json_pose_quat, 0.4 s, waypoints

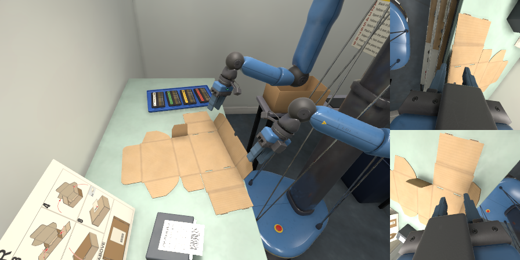R 457 -187 121, 32 7 -95, -79 -53 -31, 40. L 360 128 106, 45 4 -89, 89 7 45, 40. Base. Camera 639 563 635, -9 -75 -65, -99 11 2
{"right": {"position": [0.457, -0.187, 0.121], "rotation": [0.108, -0.867, 0.471, -0.126], "gripper": 0.040}, "left": {"position": [0.360, 0.128, 0.106], "rotation": [0.157, 0.658, 0.716, 0.172], "gripper": 0.040}, "base": [0.000, 0.000, 0.000]}

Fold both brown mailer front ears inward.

{"right": {"position": [0.395, -0.213, 0.097], "rotation": [0.175, -0.731, 0.642, -0.155]}, "left": {"position": [0.355, 0.130, 0.102], "rotation": [0.163, 0.638, 0.732, 0.174]}}
